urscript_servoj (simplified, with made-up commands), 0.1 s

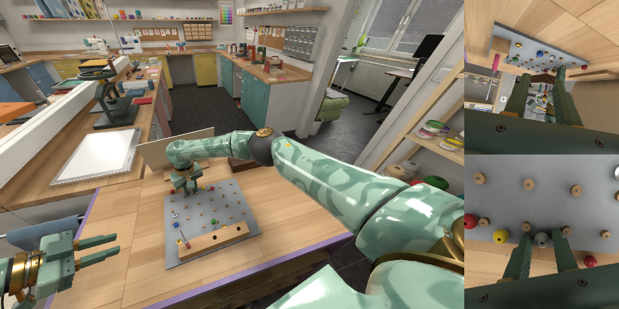R joints 86 5 -105 54 115 -84 60, 561 -47 21, 0 0 -100, -25 97 0, 28. L joints 92 71 -117 118 -51 25 99, 408 181 112, 21 -80 -57, 97 26 0, 30. Torso joints 357. Base. Head -25 41. Camera 136 -36 552, 69 -32 -65, -43 -90 0
right: servoj([1.4950, 0.0838, -1.8347, 0.9421, 2.0148, -1.4688, 1.0539])
right: rq_move(191)
left: servoj([1.6120, 1.2399, -2.0506, 2.0635, -0.8948, 0.4405, 1.7307])
left: rq_move(184)
set_torso([0.357])
set_base([0.000, 0.000, 0.0000])
set_head([-0.4396, 0.7084])

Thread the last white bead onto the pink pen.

right: servoj([1.4952, 0.0818, -1.8337, 0.9378, 2.0168, -1.4711, 1.0520])
right: rq_move(255)
set_base([0.000, 0.000, -0.0001])
